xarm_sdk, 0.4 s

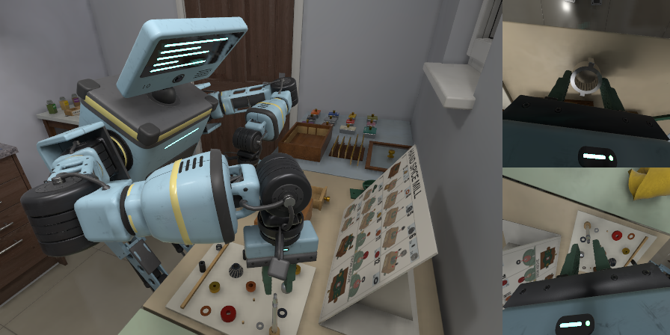R 600 -325 161, -1 0 -100, -86 -51 1, 25. L 364 62 40, 0 -1 -100, 13 99 -1, 54. Base. Camera 703 -645 577, -37 80 -48, 91 41 -3
right.set_servo_cartesian([599.6, -325.5, 160.5, 179.7, 0.0, -59.4])
right.set_gripper_position(195)
left.set_servo_cartesian([363.9, 62.0, 39.7, -179.5, 0.2, 172.4])
left.set_gripper_position(416)
base.move(0.0, 0.0, 0.0)

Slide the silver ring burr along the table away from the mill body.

right.set_servo_cartesian([599.5, -325.2, 161.1, 179.7, 0.0, -59.4])
left.set_servo_cartesian([362.5, 110.7, 34.8, -179.6, 0.0, 172.4])
left.set_gripper_position(332)
